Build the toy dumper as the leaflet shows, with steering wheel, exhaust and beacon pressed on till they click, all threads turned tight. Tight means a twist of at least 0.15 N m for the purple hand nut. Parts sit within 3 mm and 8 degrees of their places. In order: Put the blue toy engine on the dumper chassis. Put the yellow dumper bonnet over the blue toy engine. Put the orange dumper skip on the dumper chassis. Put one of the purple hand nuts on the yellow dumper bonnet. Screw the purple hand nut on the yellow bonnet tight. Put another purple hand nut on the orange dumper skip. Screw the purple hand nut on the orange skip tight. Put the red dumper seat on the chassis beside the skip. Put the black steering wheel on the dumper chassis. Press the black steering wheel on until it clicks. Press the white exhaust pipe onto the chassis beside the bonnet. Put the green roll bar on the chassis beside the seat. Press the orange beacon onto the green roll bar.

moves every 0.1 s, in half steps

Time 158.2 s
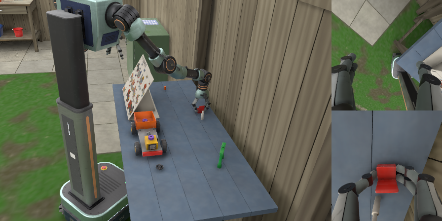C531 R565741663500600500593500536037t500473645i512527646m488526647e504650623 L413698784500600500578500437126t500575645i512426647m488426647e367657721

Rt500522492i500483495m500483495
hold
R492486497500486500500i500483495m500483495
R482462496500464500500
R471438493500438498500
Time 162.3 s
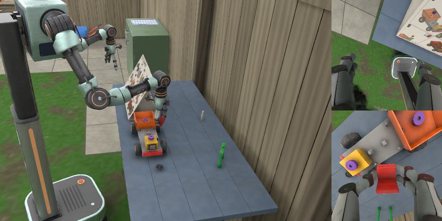C531 R500708573500600500532500595034t500474645i512525646m488525646e430656535 L414698735500600500552500415126t500575645i512426647m488426647e350657693

R492498501500478500500
R484496500500454500500
R478496502500428500500
R474496503500408500500
R471496507500400500500
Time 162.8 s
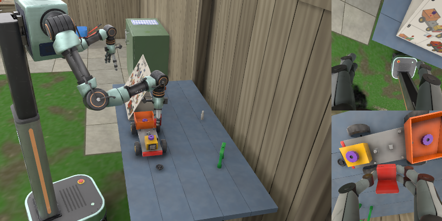C531 R496708574500600500486500599034t500474645i512525646m488525646e428657534 L414698735500600500552500415126t500575645i512426647m488426647e349657693

R473496507500398500500
R471498507500396500500
R471496505500396500500
R469496505500394500500
R471496505500398500500
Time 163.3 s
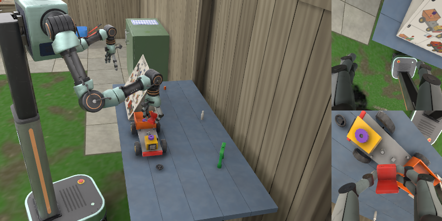C531 R489707576500600500413500550034t500474645i512525646m488525646e423659533 L414698736500600500552500415126t500575645i512426647m488426647e350657693

R473504505500398502500
R475512506500404502500
R482528504500428500500
R488540503500458500500
R492532499500482500500
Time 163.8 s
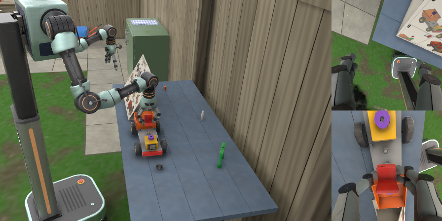C531 R484712577499600499401499483034t500474645i512525646m488525646e418661535 L414698736500600500552500415126t500575645i512426647m488426647e350657693

hold
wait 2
R498498500
hold
R498504500502498500500
R498514500
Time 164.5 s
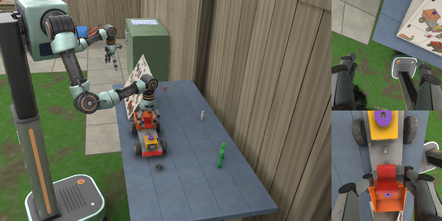C531 R484715578499600500402499480034t500474645i512525646m488525646e417662535 L414698736500600500552500415126t500575645i512426647m488426647e350657693

R498528500502496498500
R498538500502498498500
R498540500
R498534500
R498528500
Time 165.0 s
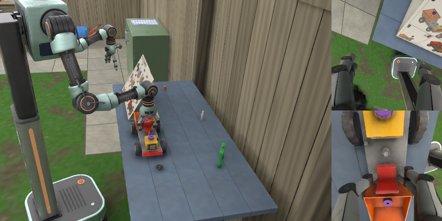C531 R484724578499600501402499479034t500474645i512525646m488525646e416663537 L414698736500600500552500415126t500575645i512426647m488426647e350657693

R498522500
R498516500
hold
R498500498
hold
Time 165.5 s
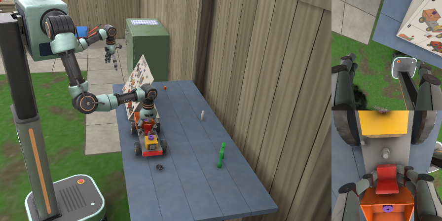C531 R484727578499600501402500479034t500474645i512525646m488525646e415663538 L414698736500600500552500415126t500575645i512426647m488426647e350657693

hold
hold
R498498500t500510497i500492498m500491498
Rt500500501i500499500m500499500
R498496500t500499500i500501500m500501500
R498492498t500498500i500503500m500503500
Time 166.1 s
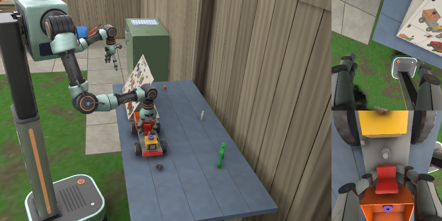C531 R484727578499600501402500479037t500472645i512526646m488526646e415663538 L414698736500600500552500415126t500575645i512426647m488426647e350657693

R498472498t500497499i500504500m500504500
R498450498t500495500i500505500m500506500
R498438500
R498440500498500498500i500503500
R498462500
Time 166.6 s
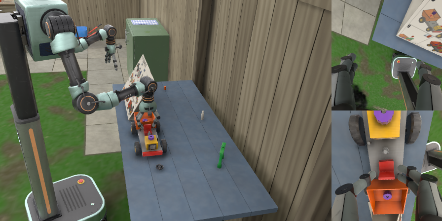C531 R484716578500600501402500479048t500467645i512532646m488532646e416662534 L414698736500600500552500415126t500575645i512426647m488426647e350657693

hold
Rt500499500
hold
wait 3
R500500498
hold
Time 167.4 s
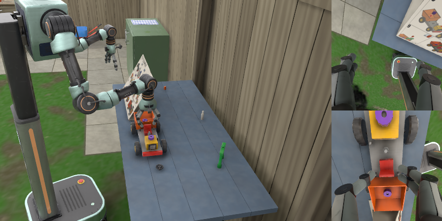C531 R484714578500600500402500479049t500466645i512532646m488533646e417662534 L414698736500600500552500415126t500575645i512426647m488426647e350657693

hold
hold
R501476488500506500500
R507456471500516500500
R518456435500534500500
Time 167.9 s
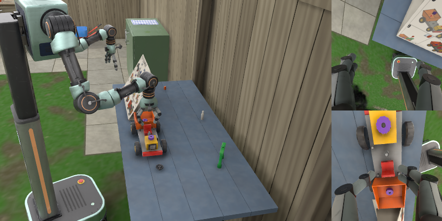C531 R485709574500600500401500486049t500466645i512532646m488533646e419660530 L414698736500600500552500415126t500575645i512426647m488426647e350657693

R528474402500552502500
R533488383500562502500
R536496379502564500500
R536498379500566500500
R536500379500566500500
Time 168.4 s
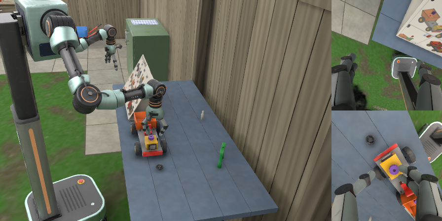C531 R494707544500600500409500540049t500466645i512532646m488533646e427641505 L415698735500600500552500415126t500575645i512426647m488426647e350657693

R533508385500564500500
R530522396500558500500
R524550420500544500500
R513574451500528498500
R502580478
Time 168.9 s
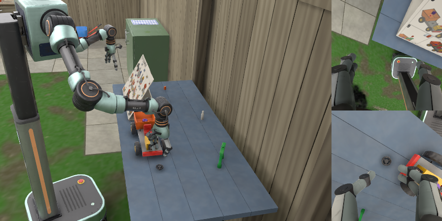C531 R501719524500600501431499573049t500466645i512532646m488533646e429634500 L415698735500600500552500415126t500575645i512426647m488426647e350657693

R498564496498504500500
R498536502498500500500
hold
R496500500
hold
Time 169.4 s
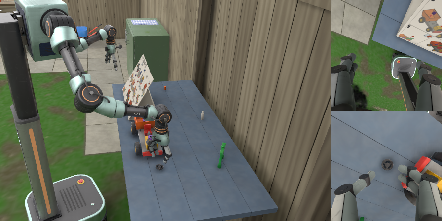C531 R501726523500600500432500573049t500466645i512532646m488533646e428641505 L415698735500600500552500415126t500575645i512426647m488426647e350657693

hold
hold
R498506502500480500500
R498516502500460500500
R498524502500448498500
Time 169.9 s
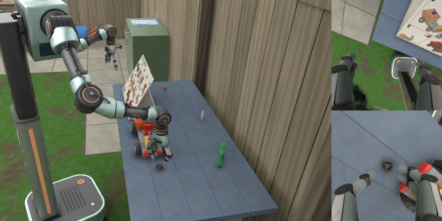C531 R501729524500600500420499560049t500466645i512532646m488533646e428642507 L415698735500600500552500415126t500575645i512426647m488426647e350657693

R500526502500446498500
R498532502500446500500
R498536502498454500500
R498536502498470498500
R498532500
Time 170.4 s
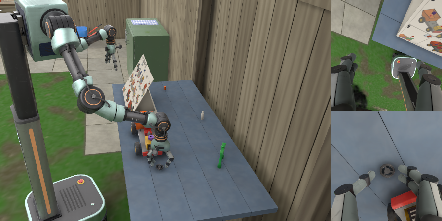C531 R501738524500600500403500526049t500466645i512532646m488533646e428647513 L415698735500600500552500415126t500575645i512426647m488426647e350657693

R498520500500498500500
hold
hold
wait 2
Rt500504500i500496500m500496500
Rt500511500i500489500m500488500
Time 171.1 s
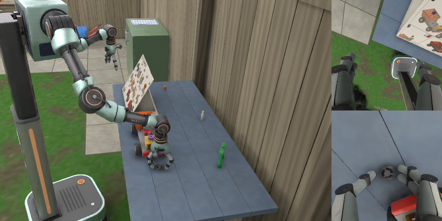C531 R501740524500600500403500526046t500468645i512531646m488531646e429648515 L414698735500600500552500415126t500575645i512426647m488426647e350657693

Rt500511500i500489500
Rt500511500i500489500m500488500
Rt500502500i500499500m500498500
Rt500505498i500497499m500497498
Rt500509497i500495498m500494498
